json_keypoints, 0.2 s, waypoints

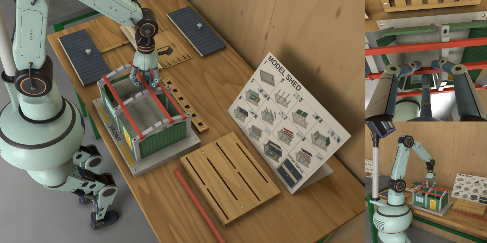R 323 -138 170, -10 -6 -99, -55 -83 10, 27, tips 0 -20 146, 19 10 146, -20 11 147. Base. Camera -35 -1023 1218, 30 51 -81, 87 -50 0
{"arm": {"points": [334.4, -131.8, 289.6, 335.5, -119.0, 168.0, 309.6, -157.8, 172.7], "thumb": [0.0, -19.8, 146.0], "index": [18.8, 10.2, 146.0], "middle": [-20.3, 11.1, 146.5]}, "base": [0.0, 0.0, 0.000]}

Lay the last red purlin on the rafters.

{"arm": {"points": [333.4, -132.2, 305.0, 338.1, -115.4, 182.9, 306.7, -162.3, 188.4], "thumb": [0.0, -26.7, 146.4], "index": [23.5, 13.2, 146.5], "middle": [-22.7, 12.8, 146.5]}, "base": [0.1, 0.4, 0.000]}
